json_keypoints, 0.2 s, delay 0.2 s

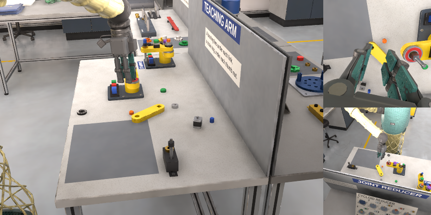R 702 -28 170, 6 -2 -100, 39 92 0, 32. Base. Camera 699 -1199 652, 9 88 -47, 99 -12 -2
{"arm": {"points": [695.2, -26.1, 289.9, 692.3, -52.2, 170.0, 712.5, -4.8, 170.2]}, "base": [0.0, 0.0, 0.000]}

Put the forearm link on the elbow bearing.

{"arm": {"points": [673.6, -32.6, 256.0, 710.1, -67.8, 142.9, 717.4, -6.5, 143.1]}, "base": [0.2, 0.0, 0.000]}
